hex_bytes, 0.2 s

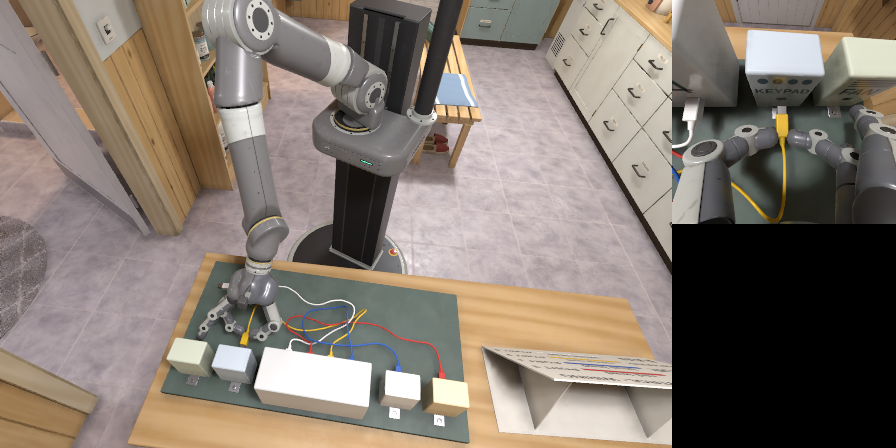R -189 829 322, -20 80 -57, -97 -8 22, 10, tips 0 -19 158, 30 94 176, 0 14 159, -30 94 176. Base. Camera 886, 3 78 63, 100 -4 0

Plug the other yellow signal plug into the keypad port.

800800800800800800FFF8007C08268007F47FF8008678408007ED809800800800
